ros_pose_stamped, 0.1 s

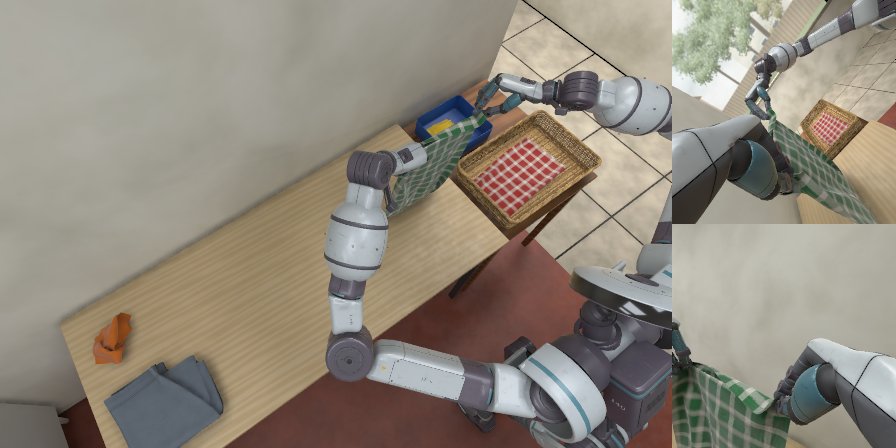R 754 -167 520, 29 55 -78, 89 15 44, 0, tips 21 48 153, 31 62 155, 6 59 154. L 739 126 503, 33 -23 -92, 9 97 -21, 0, tips 21 -46 155, 30 -64 155, 9 -63 155. Base. Camera 291 626 1500, 37 -22 -90, -57 -82 -4
right_pose: {position: {x: 0.7539, y: -0.1666, z: 0.5197}, orientation: {x: -0.563, y: -0.758, z: -0.326, w: 0.052}}
right_gripper: {position: 0.0000}
right_thumb: {thumb_x: 0.0209, thumb_y: 0.0483, thumb_z: 0.1534}
right_index: {index_x: 0.0307, index_y: 0.0625, index_z: 0.1549}
right_middle: {middle_x: 0.0062, middle_y: 0.0590, middle_z: 0.1540}
left_pose: {position: {x: 0.7389, y: 0.1258, z: 0.5030}, orientation: {x: 0.027, y: 0.979, z: -0.111, w: 0.171}}
left_gripper: {position: 0.0000}
left_thumb: {thumb_x: 0.0215, thumb_y: -0.0458, thumb_z: 0.1546}
left_index: {index_x: 0.0304, index_y: -0.0638, index_z: 0.1553}
left_middle: {middle_x: 0.0088, middle_y: -0.0627, middle_z: 0.1551}
base: {forward: 0.0000, left: 0.0000, turn_left: 0.000}

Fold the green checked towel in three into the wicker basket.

right_pose: {position: {x: 0.7343, y: -0.1633, z: 0.5453}, orientation: {x: -0.554, y: -0.758, z: -0.340, w: 0.060}}
right_thumb: {thumb_x: 0.0257, thumb_y: 0.0848, thumb_z: 0.1363}
right_index: {index_x: 0.0278, index_y: 0.0367, index_z: 0.1424}
right_middle: {middle_x: 0.0070, middle_y: 0.0489, middle_z: 0.1480}
left_pose: {position: {x: 0.7270, y: 0.1327, z: 0.5383}, orientation: {x: 0.021, y: 0.973, z: -0.132, w: 0.188}}
left_gripper: {position: 0.0002}
left_thumb: {thumb_x: 0.0258, thumb_y: -0.0871, thumb_z: 0.1354}
left_index: {index_x: 0.0283, index_y: -0.0364, index_z: 0.1419}
left_middle: {middle_x: 0.0073, middle_y: -0.0486, middle_z: 0.1470}
base: {forward: 0.0001, left: -0.0001, turn_left: 0.000}
